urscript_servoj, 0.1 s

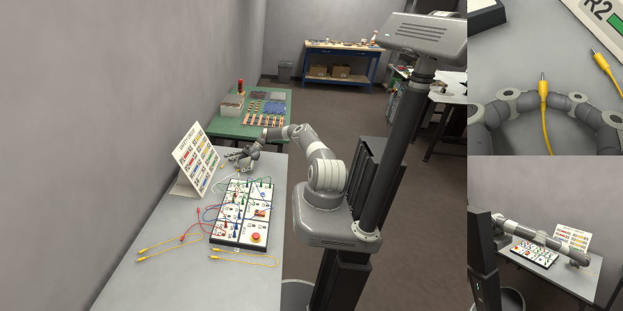R joints 87 91 46 41 -32 88 -60, 441 -570 870, 56 46 -69, 72 -68 14, 5, tips 0 -17 158, 30 121 160, 0 11 160, -30 120 161. Torso joints 874. Base. Camera 303 886 1844, 10 -85 -51, -99 -13 2
servoj([1.5254, 1.5909, 0.8071, 0.7168, -0.5531, 1.5299, -1.0527])
rq_move(247)
set_thumb([0.000, -0.017, 0.158])
set_index([0.030, 0.121, 0.160])
set_middle([0.000, 0.011, 0.160])
set_ring([-0.030, 0.120, 0.161])
set_torso([0.874])
set_base([0.000, 0.000, 0.0000])

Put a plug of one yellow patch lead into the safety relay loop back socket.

servoj([1.5251, 1.5949, 0.8071, 0.7143, -0.5530, 1.5294, -1.0536])
rq_move(255)
set_thumb([0.000, 0.006, 0.142])
set_index([0.030, 0.113, 0.165])
set_middle([0.000, -0.024, 0.131])
set_ring([-0.030, 0.113, 0.167])
set_base([0.000, 0.000, 0.0001])
